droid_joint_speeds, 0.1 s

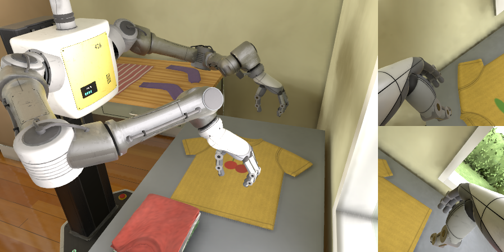R joints 72 50 -62 94 -126 73 -123, 688 -125 166, -1 -1 -100, 100 5 -1, 58, tips 12 13 134, 25 88 136, 6 86 135, -11 86 131. L joints 43 51 -38 110 39 -84 55, 692 278 155, 0 0 -100, -100 -5 0, 56, tips 13 -14 134, 25 -88 136, 6 -85 135, -11 -86 131. Torso joints 697. Base. Camera 859 -713 700, -39 76 -53, 90 43 -5

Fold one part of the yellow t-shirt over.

[-0.15, -0.22, -0.11, -0.36, -0.19, -0.29, -0.06, 0.51, 0.004, 0.022, 0.000, 0.000, -0.013, 0.000, 0.000, -0.011, 0.000, 0.000, -0.013, 0.000, -0.11, -0.20, -0.18, -0.25, -0.31, 0.22, -0.01, 0.52, 0.002, -0.012, 0.000, 0.000, 0.032, 0.008, 0.000, 0.011, 0.000, 0.000, 0.013, 0.000, 0.000, 0.000, 0.000, 0.00]
